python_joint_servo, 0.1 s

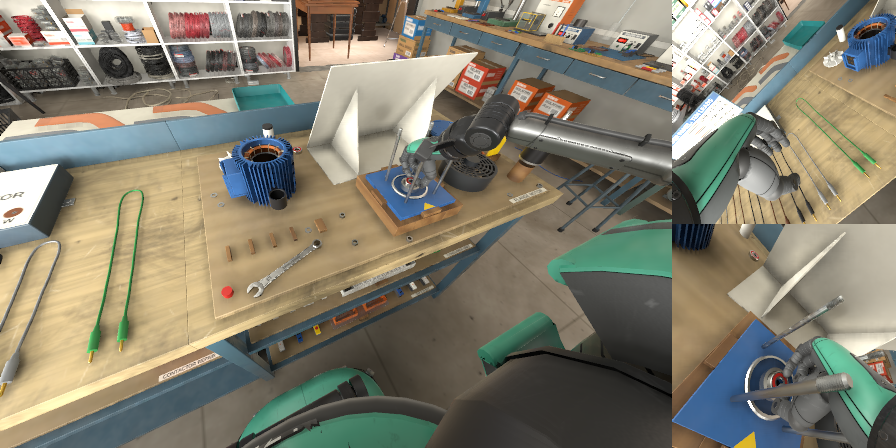R joints 85 100 -82 126 64 -55 33, 443 -404 72, 1 -13 -99, 100 1 1, 3, tips 18 34 106, 18 60 107, 6 43 74, -10 40 66, -21 39 60. L joints 96 97 -51 129 99 -85 25, 378 325 275, 0 0 -100, -98 18 0, 40, tips 15 -19 124, 21 -74 126, 4 -75 125, -12 -75 122, -27 -77 109. Torso joints 230. Base. Head -25 43. Camera 135 -35 416, 56 -31 -77, -41 -91 6
right.servo_j([1.484, 1.740, -1.425, 2.196, 1.109, -0.967, 0.569])
right.gripper.move(0.003)
right.move_thumb(0.018, 0.034, 0.106)
right.move_index(0.018, 0.060, 0.107)
right.move_middle(0.006, 0.043, 0.074)
right.move_ring(-0.010, 0.040, 0.066)
right.move_little(-0.021, 0.039, 0.060)
left.servo_j([1.676, 1.690, -0.888, 2.245, 1.730, -1.479, 0.429])
left.gripper.move(0.040)
left.move_thumb(0.015, -0.019, 0.124)
left.move_index(0.021, -0.074, 0.126)
left.move_middle(0.004, -0.075, 0.125)
left.move_ring(-0.012, -0.075, 0.122)
left.move_little(-0.027, -0.077, 0.109)
torso.move(0.230)
base.move(0.000, 0.000, 0.000)
head.move(-0.431, 0.749)

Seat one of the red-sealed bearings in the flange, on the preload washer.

right.servo_j([1.469, 1.737, -1.439, 2.190, 1.089, -0.945, 0.578])
right.gripper.move(0.004)
right.move_thumb(0.017, 0.033, 0.106)
right.move_index(0.018, 0.061, 0.107)
right.move_middle(0.006, 0.043, 0.075)
right.move_ring(-0.011, 0.040, 0.066)
left.servo_j([1.675, 1.685, -0.887, 2.244, 1.727, -1.481, 0.431])
left.move_thumb(0.015, -0.019, 0.125)
